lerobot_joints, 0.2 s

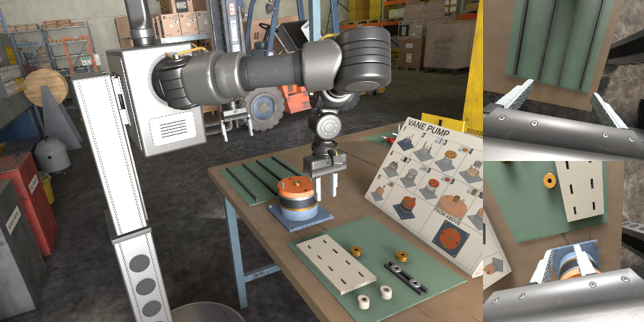R joints 98 51 -122 124 -66 -9 75, 404 -341 118, 0 0 -100, -99 10 0, 40. L joints 97 50 -114 122 -59 0 64, 428 263 148, -2 -25 -97, -100 9 0, 110. Torso joints 840. Base. Camera -148 -1005 575, 39 85 -37, 89 -45 -11
{"right_j1.pos": 98.3, "right_j2.pos": 51.3, "right_j3.pos": -121.7, "right_j4.pos": 124.2, "right_j5.pos": -65.8, "right_j6.pos": -9.3, "right_j7.pos": 75.4, "right_grip.pos": 36, "left_j1.pos": 96.7, "left_j2.pos": 50.2, "left_j3.pos": -113.5, "left_j4.pos": 121.7, "left_j5.pos": -59.1, "left_j6.pos": 0.3, "left_j7.pos": 63.6, "left_grip.pos": 100, "t1.pos": 839.5, "forward.pos": 0.0, "left.pos": 0.0, "turn_left.pos": 0.0}

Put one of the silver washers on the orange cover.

{"right_j1.pos": 98.8, "right_j2.pos": 58.8, "right_j3.pos": -124.4, "right_j4.pos": 118.6, "right_j5.pos": -64.0, "right_j6.pos": -8.4, "right_j7.pos": 62.5, "right_grip.pos": 36, "left_j1.pos": 97.0, "left_j2.pos": 50.1, "left_j3.pos": -113.4, "left_j4.pos": 121.8, "left_j5.pos": -59.3, "left_j6.pos": 0.5, "left_j7.pos": 63.9, "left_grip.pos": 100, "t1.pos": 837.3, "forward.pos": 0.0, "left.pos": 0.0, "turn_left.pos": 0.0}
